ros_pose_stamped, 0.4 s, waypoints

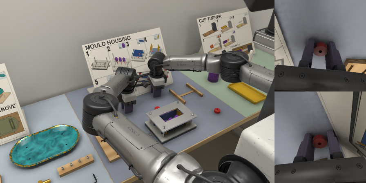R 685 -86 14, 0 0 -100, 96 -28 0, 30. L 652 95 14, 0 1 -100, -99 12 0, 27. Base. Camera -74 454 693, 70 -40 -59, -50 -86 -1
right_pose: {position: {x: 0.6852, y: -0.0861, z: 0.0135}, orientation: {x: -0.800, y: -0.600, z: -0.001, w: 0.000}}
right_gripper: {position: 0.0303}
left_pose: {position: {x: 0.6516, y: 0.0949, z: 0.0137}, orientation: {x: -0.664, y: 0.747, z: 0.003, w: 0.003}}
left_gripper: {position: 0.0272}
base: {forward: 0.0000, left: 0.0000, turn_left: 0.000}

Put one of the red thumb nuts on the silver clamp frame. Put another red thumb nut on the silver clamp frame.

right_pose: {position: {x: 0.6850, y: -0.0859, z: 0.0136}, orientation: {x: -0.800, y: -0.600, z: -0.001, w: 0.000}}
right_gripper: {position: 0.0000}
left_pose: {position: {x: 0.6516, y: 0.0950, z: 0.0138}, orientation: {x: -0.664, y: 0.747, z: 0.003, w: 0.003}}
left_gripper: {position: 0.0000}
